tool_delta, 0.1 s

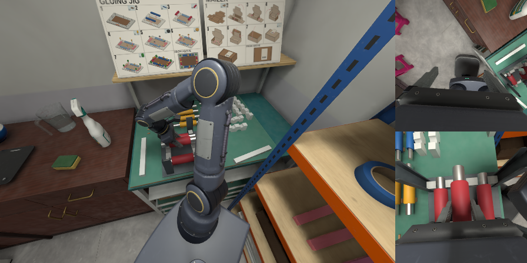R -92 536 399, 45 88 11, 22 1 -97, 43. L -489 246 56, 0 100 0, 53 0 85, 110. Base. Head -58 49. Camera 638, 0 75 66, 100 0 0

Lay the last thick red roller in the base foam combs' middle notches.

R496504510500500500489 L500500500500500500500 B500500500 E501499
